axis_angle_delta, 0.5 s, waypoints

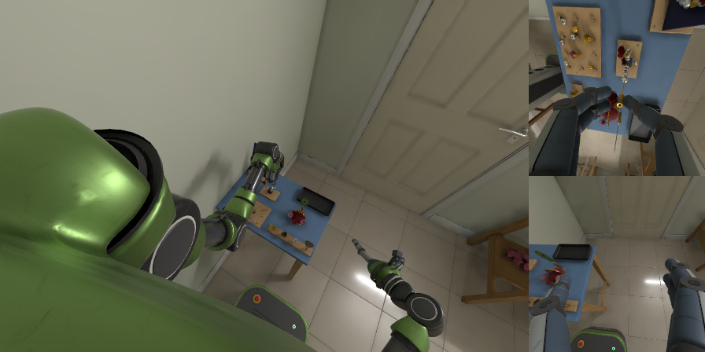R 465 -189 275, 76 11 -64, 14 -99 0, 126, tips 0 -75 146, 12 74 147, -12 74 147. L 591 297 175, -14 -9 -99, 99 -3 -14, 15, tips 0 16 145, 12 -16 147, -12 -15 147. Base. Head 32 56. Camera 94 39 1024, 47 30 -83, 54 -84 0

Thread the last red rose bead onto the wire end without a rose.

right position: 0.0 0.0 0.0; rotation: 0.10 -0.99 0.05 0.1; index: 0.0 0.0 0.0; middle: 0.0 0.0 0.0
left position: 0.1 0.0 -0.5; rotation: 0.18 -0.92 -0.34 0.2; gripper: 0.0; thumb: 0.0 -0.5 -0.2; index: 0.0 0.4 -0.1; middle: 0.0 0.4 -0.1
base: 0.0 0.0 0.0
head: -0.1 0.0
